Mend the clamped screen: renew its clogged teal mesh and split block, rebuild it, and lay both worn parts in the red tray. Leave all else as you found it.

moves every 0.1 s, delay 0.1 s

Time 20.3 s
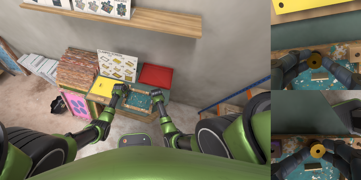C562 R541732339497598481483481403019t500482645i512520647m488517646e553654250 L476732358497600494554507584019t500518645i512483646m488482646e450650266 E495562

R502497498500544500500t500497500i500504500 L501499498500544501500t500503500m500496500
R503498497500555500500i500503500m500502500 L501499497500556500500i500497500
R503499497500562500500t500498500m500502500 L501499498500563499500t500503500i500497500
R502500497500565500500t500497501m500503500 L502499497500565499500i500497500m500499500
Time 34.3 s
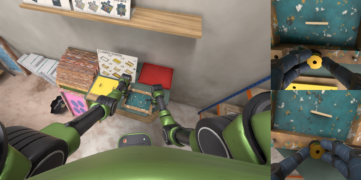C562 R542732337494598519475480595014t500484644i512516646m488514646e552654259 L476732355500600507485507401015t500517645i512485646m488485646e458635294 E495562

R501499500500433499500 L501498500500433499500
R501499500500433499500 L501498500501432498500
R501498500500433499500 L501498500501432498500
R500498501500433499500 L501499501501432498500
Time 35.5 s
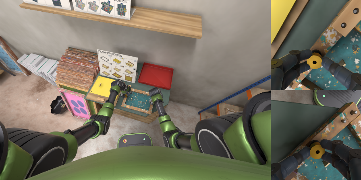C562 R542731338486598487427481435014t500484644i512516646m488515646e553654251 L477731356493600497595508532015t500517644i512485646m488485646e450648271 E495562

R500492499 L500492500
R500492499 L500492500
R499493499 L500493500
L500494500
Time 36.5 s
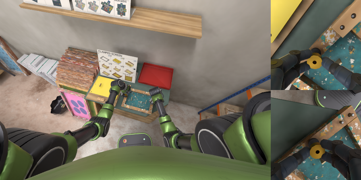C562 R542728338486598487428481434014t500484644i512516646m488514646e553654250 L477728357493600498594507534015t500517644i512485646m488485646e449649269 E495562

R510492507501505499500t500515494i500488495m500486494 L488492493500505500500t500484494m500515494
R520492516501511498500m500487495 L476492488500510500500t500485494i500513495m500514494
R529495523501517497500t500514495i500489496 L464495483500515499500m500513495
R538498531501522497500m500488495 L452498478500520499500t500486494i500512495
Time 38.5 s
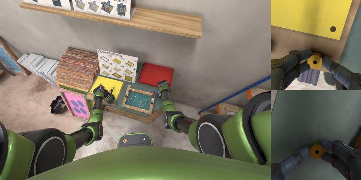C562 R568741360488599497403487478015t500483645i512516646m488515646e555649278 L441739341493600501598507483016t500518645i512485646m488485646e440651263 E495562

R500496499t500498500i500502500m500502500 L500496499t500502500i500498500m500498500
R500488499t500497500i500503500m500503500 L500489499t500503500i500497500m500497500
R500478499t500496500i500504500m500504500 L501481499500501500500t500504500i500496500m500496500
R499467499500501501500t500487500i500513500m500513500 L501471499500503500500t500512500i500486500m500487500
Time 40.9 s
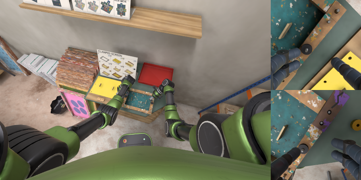C562 R546726343499600499597501522052t500465646i512534646m488534646e555653262 L472726356499600500401499487052t500535646i512466647m488466646e461642282 E495562

R487506489500550499500 L514507506500541499500
R490513492501535500500 L510513504500528500500
R495519496501520500500 L505517503501516500500
R498516498 L502514501
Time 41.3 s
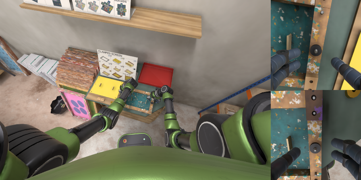C562 R542730341499600499597500475052t500465646i512534646m488534646e554654253 L477730359500600499403500526052t500535646i512466647m488466646e462643281 E495562

hold
hold
hold
hold
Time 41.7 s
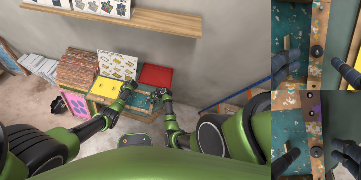C562 R542732340499600500596500473052t500465646i512534646m488534646e554654252 L477732358500600500404500527052t500535646i512466647m488466646e462643280 E495562

hold
hold
L500499500
Re500506499 Le499507499
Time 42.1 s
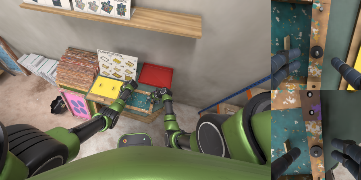C562 R542732340499600500596500473052t500465646i512534646m488534646e554654252 L477732359500600500404500527052t500535646i512466647m488466646e462643281 E495562

Re500511498 L500498499e498513497
R499498499e500516497 Le497519494
Re500518497 Le497521494
Re500520497 Le497523495
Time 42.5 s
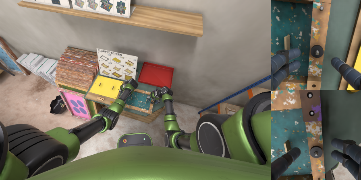C562 R542728340499600500596501473052t500465646i512534646m488534646e554654251 L477727359500600500404500527052t500535646i512466647m488466646e461644278 E495562

Re500522497 L499499499e497525495
Re500524497 Le497527495
R500499499e500526498 Le498528496
Re500526498 Le498528496
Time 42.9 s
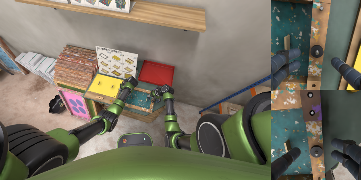C562 R542720340500600500596500473052t500465646i512534646m488534646e554654250 L477719359500600500404500527052t500535646i512466647m488466646e460645276 E495562

Re500526499 Le498527497
Re500526500 Le499527498
Re500526501 Le499527499
Re500526501 Le499527500
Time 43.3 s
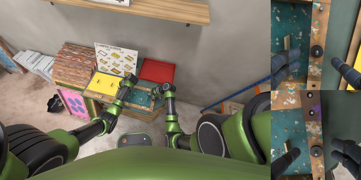C562 R542710340499600500596500473052t500465646i512534646m488534646e554653249 L477709359500600500404500527052t500535646i512466647m488466646e459645275 E495562

Re500525502 Le500524500
R499500499e500522502 L500500499e500521501
Re500518502 Le500517501
Re500514502 Le500514502
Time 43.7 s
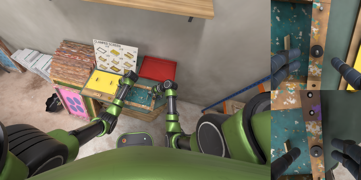C562 R542703340499600500596500473052t500465646i512534646m488534646e554654249 L477703359500600500404500527052t500535646i512466647m488466646e459646274 E495562

R500500499 L499500499
Re500507502 Le500506502
hold
hold
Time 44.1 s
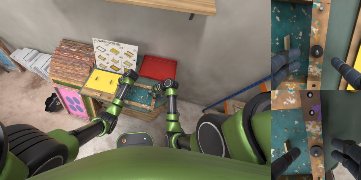C562 R542700340499600500596500473052t500465646i512534646m488534646e554654250 L477700359500600500404500527052t500535646i512466647m488466646e459646274 E495562

hold
hold
R500508500500500499500t500507500i500494500m500494500 L500508500t500493500i500507500m500507500
R500514501t500512500i500489500m500488500 L500515501t500488500i500512500m500512500
R500516501t500512500i500489500 L500517500t500488500i500512500m500512500
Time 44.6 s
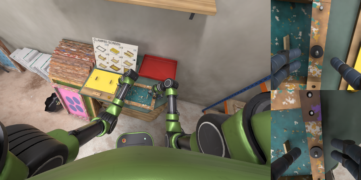C562 R542703341500600500596500473042t500470646i512530646m488529646e554654250 L477702359500600500404500527042t500530646i512471647m488471647e459646275 E495562

R499513500t500512500i500489500m500489500 L499513500t500488500i500512500m500512500
R499508499501500500500t500505500i500490500m500494500 L499507499500500499500t500497499i500502499m500502499
Rt500505500i500496500m500496500 L499503499t500491497i500507498m500506498
Rt500505498 Lt500484493i500512495m500512496
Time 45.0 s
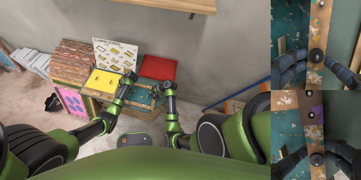C562 R542706341500600500596500473025t500479646i512521647m488521647e554654250 L477706359500600500404500527025t500521645i512479646m488479646e459646275 E495562

R500499499t500514495i500492497m500491497 L500499499t500478490i500517494m500517494
R500493499t500521490i500485494m500484494 L500493499t500480491
R500486499t500523489i500482493m500482493 L500485499t500480491i500517494
R500478499m500481493 L500477499t500480492m500517494
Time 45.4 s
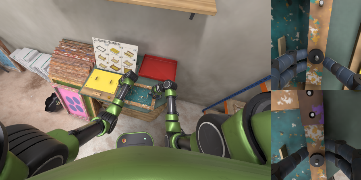C562 R542704341500600500596500473022t500481644i512520646m488520646e554654249 L477704359501600500404501527022t500519644i512480646m488480646e459646275 E495562

R500473499 L500473499
R500471499t500521491 L500472499
R500473500 L499473500
R506479502 L494479504
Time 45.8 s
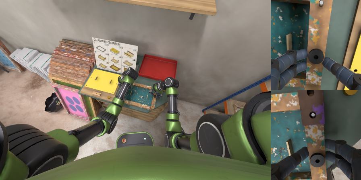C562 R542695341500600501596500473022t500482644i512521646m488520646e554654251 L477695359501600500404501527022t500519644i512480646m488480646e459646275 E495562

R513486505499500499500 L489486509
R524496509499500498500 L482498515499500499500
R530505512 L478508519499500498500
R526517510500500498500 L482519515
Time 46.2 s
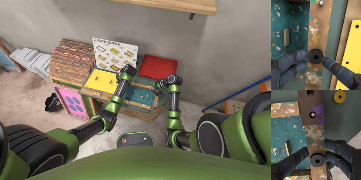C562 R550694344502600500596498473022t500482644i512521646m488520646e555654255 L471694365502600499404502527022t500519644i512480646m488480646e458644278 E495562

R516526506 L489526509
R506531501 L496530502
R502531499 L499529499
R500525498 L500524498
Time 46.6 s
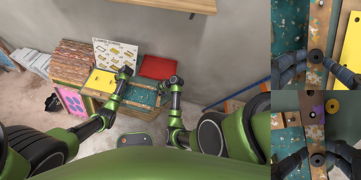C562 R553703345502600500596498473022t500482644i512521646m488520646e555654255 L469703366502600499404503527022t500519644i512480646m488480646e457644280 E495562

R500518499 L500518498
R500510500
hold
L499500499
